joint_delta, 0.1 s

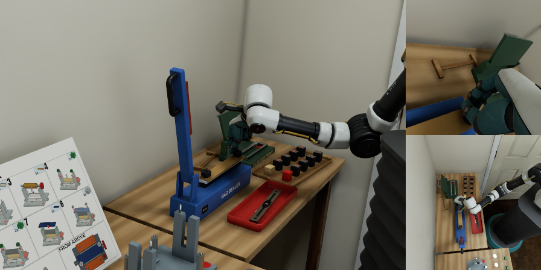R joints 11 22 92 -15 -94 76, 428 -471 105, 0 0 -100, 16 -99 0, 0, tips 28 52 117, 23 58 124, 7 63 126, -10 42 57, -22 41 52. Torso joints 452. Base. Camera 715 1134 748, -11 -93 -34, -99 9 7

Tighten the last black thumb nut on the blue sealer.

R493501507505494498534t488468507i501515501m500510500r500498506l500498505 B500500500
